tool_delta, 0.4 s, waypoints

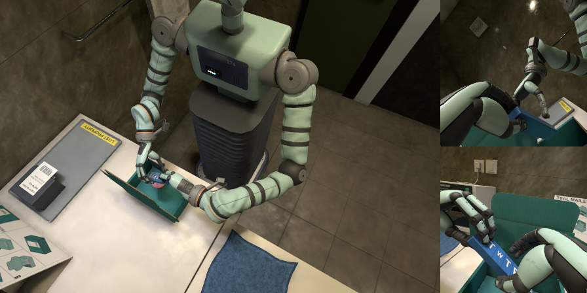R -225 770 330, 46 76 -47, -60 -13 -79, 41, tips 12 12 104, 18 66 105, 4 67 105. L -181 741 304, -63 68 38, 63 73 -26, 9, tips 13 -27 105, 18 -49 105, 4 -49 105. Base. Camera 1757, -2 87 49, 100 2 0

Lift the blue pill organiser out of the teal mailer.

R515511448500500500491t500506500i500495500m500495500 L500499499500500500491t504471487i499518492m500509496 B500500500
